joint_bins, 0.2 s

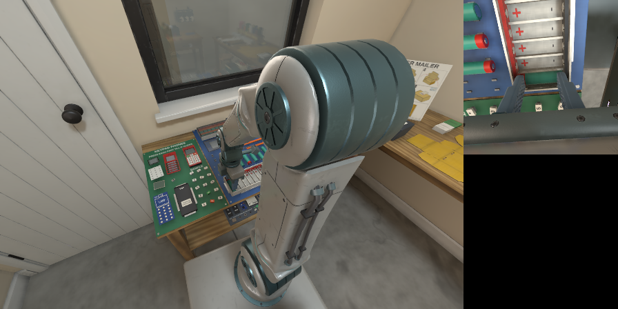R joints -6 0 -9 140 0 40 83, 351 -17 37, 0 0 -100, -100 -7 0, 44. Torso joints 357. Base. Camera -2 121 586, 64 -25 -72, -37 -93 0

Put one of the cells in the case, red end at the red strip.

128 130 128 129 129 124 127 101 128 128 128 128
